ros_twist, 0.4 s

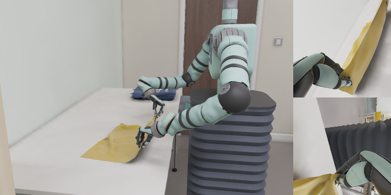R 330 -92 888, 6 56 -83, -100 -3 -9, 0, tips 11 36 104, 18 39 104, 3 38 105. L 351 274 882, 36 -10 -93, -78 51 -36, 0, tips 15 -31 106, 18 -42 106, 3 -38 104. Base. Camera 157 1303 1359, 16 -95 -25, -99 -16 0

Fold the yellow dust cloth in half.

right_twist: {linear: {x: 0.074, y: -0.026, z: 0.134}, angular: {x: 0.16, y: -0.19, z: 0.06}}
right_gripper: {position: 0.000}
right_thumb: {thumb_x: 0.000, thumb_y: 0.000, thumb_z: 0.000}
right_index: {index_x: 0.000, index_y: 0.000, index_z: 0.000}
right_middle: {middle_x: 0.000, middle_y: 0.000, middle_z: 0.000}
left_twist: {linear: {x: 0.067, y: -0.028, z: 0.136}, angular: {x: 0.00, y: -0.09, z: 0.11}}
left_gripper: {position: 0.000}
left_thumb: {thumb_x: 0.000, thumb_y: 0.000, thumb_z: 0.000}
left_index: {index_x: 0.000, index_y: 0.000, index_z: 0.000}
left_middle: {middle_x: 0.000, middle_y: 0.000, middle_z: 0.000}
cmd_vel: {linear: {x: 0.000, y: 0.000}, angular: {z: 0.000}}
